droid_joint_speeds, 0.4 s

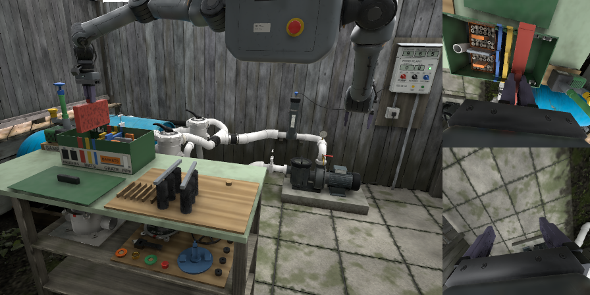R joints 27 2 3 72 -1 -99 -3, 582 -279 1024, 0 0 -100, 0 100 0, 94. L joints -30 100 -104 51 57 34 138, -45 854 1141, 0 0 -100, -18 98 0, 11. Torso joints 651. Base. Camera -906 -223 1373, 85 40 -35, 43 -90 2

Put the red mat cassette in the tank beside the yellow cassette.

[0.00, 0.00, 0.00, 0.00, 0.00, 0.00, 0.00, 0.00, -0.01, -0.12, 0.17, -0.07, -0.21, 0.04, -0.11, 0.92, 0.000, 0.000, 0.000, 0.000]
